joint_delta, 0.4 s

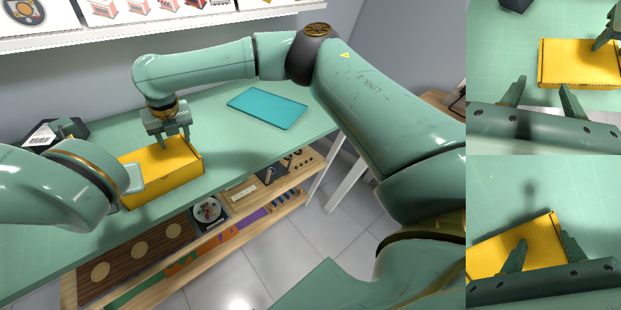R joints 112 22 -105 84 116 -92 96, 601 -111 84, 22 -5 -97, -12 -99 2, 60. L joints 136 11 -118 127 94 -89 137, 475 48 134, 67 7 -74, -8 -98 -16, 60. Torso joints 252. Base. Head -32 46. Camera 170 -42 437, 59 -36 -72, -52 -85 0

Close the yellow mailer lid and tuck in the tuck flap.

R513509525472569466446501 L521565450575393464399500 B500500500
